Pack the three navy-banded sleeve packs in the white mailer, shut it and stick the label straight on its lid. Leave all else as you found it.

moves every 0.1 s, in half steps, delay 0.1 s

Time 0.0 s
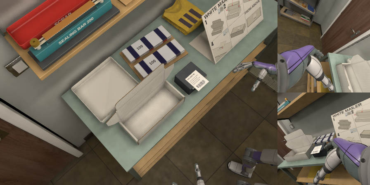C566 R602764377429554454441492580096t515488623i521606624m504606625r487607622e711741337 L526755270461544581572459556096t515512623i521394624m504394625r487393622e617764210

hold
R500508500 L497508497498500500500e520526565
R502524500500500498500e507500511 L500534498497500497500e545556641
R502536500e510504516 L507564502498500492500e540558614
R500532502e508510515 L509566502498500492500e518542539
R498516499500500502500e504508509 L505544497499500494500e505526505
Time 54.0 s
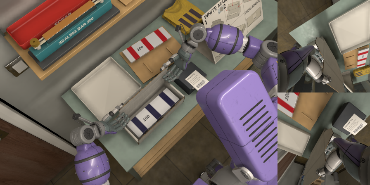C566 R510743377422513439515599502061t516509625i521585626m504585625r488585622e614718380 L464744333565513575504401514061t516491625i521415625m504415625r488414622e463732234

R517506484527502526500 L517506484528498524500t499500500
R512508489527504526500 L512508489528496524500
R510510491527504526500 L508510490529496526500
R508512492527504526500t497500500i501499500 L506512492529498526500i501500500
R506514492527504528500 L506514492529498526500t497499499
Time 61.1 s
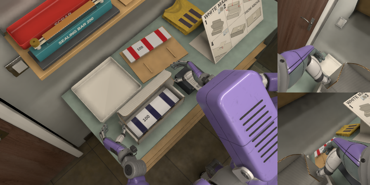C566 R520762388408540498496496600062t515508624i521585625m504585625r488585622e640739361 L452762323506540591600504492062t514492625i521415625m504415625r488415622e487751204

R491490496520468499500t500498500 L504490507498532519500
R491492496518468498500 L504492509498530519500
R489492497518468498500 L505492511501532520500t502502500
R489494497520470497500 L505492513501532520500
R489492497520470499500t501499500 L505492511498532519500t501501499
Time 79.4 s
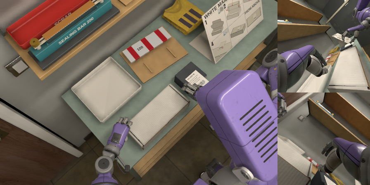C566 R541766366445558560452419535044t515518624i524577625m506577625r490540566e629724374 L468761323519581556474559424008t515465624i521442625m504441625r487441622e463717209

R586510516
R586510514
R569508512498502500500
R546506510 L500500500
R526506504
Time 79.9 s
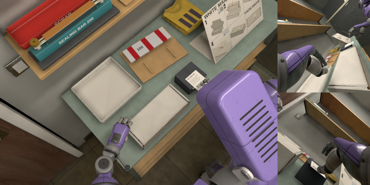C566 R560769370445558560453419535047t515516624i524578625m506578625r490541566e648716367 L468761323519581556474559424008t515465624i521442625m504441625r487441622e463717209

R515504503
R509500502
R504500501
hold
R500500502
hold
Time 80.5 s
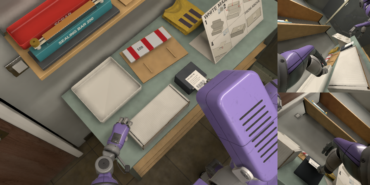C566 R563769370446558560453419535047t515516624i524578625m506578625r490541566e649715366 L468761323519581556474559424008t515465624i521442625m504441625r487441622e463717209

hold
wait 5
R498508500502500501500t500506500i500495500m500495500
R497516503505500503500
R493526506508500506500t500506500i500495500m500495500e481530505
R492532508510500508500t500505500i500495500m500495500
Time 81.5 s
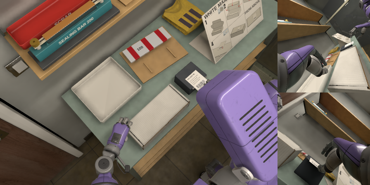C566 R562772371444555562455417532036t515521625i523573625m506573625r490541566e647718367 L468761323519581556474559424008t515465624i521442625m504441625r487441622e463717209

R489536513510500508500t500504500i500495500m500495500
R484532518508500508500t500504500i500495500m500495500
R482524521505500505500t500505500i500495500m500495500
R484516518503500503500t500505500i500495500m500495500
R485508516502500501500t500505500i500495500m500495500
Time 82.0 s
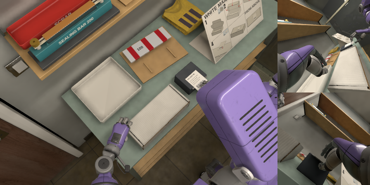C566 R558779376441547566460412527021t515528625i524565626m506564625r490541566e640726368 L468761323519581556474559424008t515465624i521442625m504441625r487441622e463717209

R489506513t500505500i500495500m500495500
R494502508t500505500i500494500m500495500
Rt500505500i500494500m500495500
Rt500505500i500494500m500495500
R500500500t499505500i500494500m500494500
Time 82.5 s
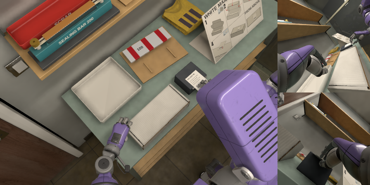C566 R556780377441546566460412526005t516536625i524556626m506556626r490541566e639726369 L468761323519581556474559424008t515465624i521442625m504441625r487441622e463717209

Rt499505500m500494500
Rt500506499i500499499
Rt500510497i499493498m500496498r500500499
Rt502523490i497486494m499489493r500500497
Rt505534482i495479491m498483489
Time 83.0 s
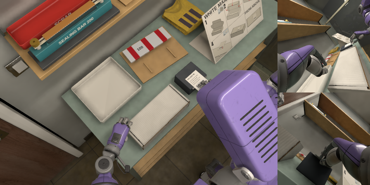C566 R556779377441546566461412526000t515540624i525554626m506553626r490541565e639726369 L468761323519581556474559424008t515465624i521442625m504441625r487441622e463717209

R498502500t505535480i493478489m498481488r500500497
R498494500m498481488r500500497
R498484500t505532482i495478489r500500497
R497474503r500500497
R497466503m498483489r500500497
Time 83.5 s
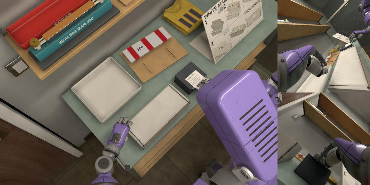C566 R556776378441546566460412526000t516543623i525553626m506551625r490541560e640724369 L468761323519581556474559424008t515465624i521442625m504441625r487441622e463717209

R495462503
R495460505r500501498
R492458508t504525487i494483492m498486491r500501498
R492456508t503521490i495485493m498488492
R492450500r499501499
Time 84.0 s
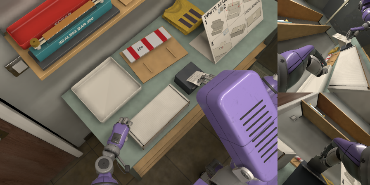C566 R554765380441547566460412526000t516543623i526552626m509552625r490542557e645718368 L468761323519581556474559424008t515465624i521442625m504441625r487441622e463717209

R487448489e508480500
R466458471e481502513
R443474452e448532523
R428492439e418556528
R418504435e401570524
